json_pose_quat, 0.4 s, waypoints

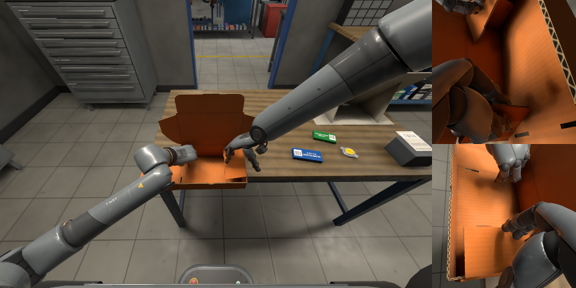R 464 -93 903, -19 -15 -97, 53 81 -23, 96, tips 17 -13 122, 29 104 124, 6 106 125, -18 106 122. L 522 121 836, 46 17 -87, -42 91 -4, 0, tips 13 -41 123, 24 -53 125, 6 -53 123, -14 -42 56. Base. Head 0 49. Camera 123 1 1391, 66 0 -75, 0 -100 0
{"right": {"position": [0.464, -0.093, 0.903], "rotation": [0.070, -0.288, -0.949, 0.102], "gripper": 0.096, "thumb": [0.017, -0.013, 0.122], "index": [0.029, 0.104, 0.124], "middle": [0.006, 0.106, 0.125], "ring": [-0.018, 0.106, 0.122]}, "left": {"position": [0.522, 0.121, 0.836], "rotation": [0.251, -0.211, 0.944, 0.036], "gripper": 0.000, "thumb": [0.013, -0.041, 0.123], "index": [0.024, -0.053, 0.125], "middle": [0.006, -0.053, 0.123], "ring": [-0.014, -0.042, 0.056]}, "base": [0.000, 0.000, 0.000], "head": [0.001, 0.850]}

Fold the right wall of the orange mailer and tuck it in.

{"right": {"position": [0.475, -0.109, 0.890], "rotation": [0.019, -0.158, -0.984, 0.075], "index": [0.029, 0.106, 0.124], "ring": [-0.018, 0.105, 0.121]}, "left": {"position": [0.521, 0.123, 0.817], "rotation": [0.236, -0.212, 0.947, 0.045], "thumb": [0.023, -0.079, 0.100], "index": [0.022, -0.030, 0.114], "middle": [0.006, -0.037, 0.113]}, "base": [0.000, 0.000, 0.001], "head": [0.012, 0.851]}
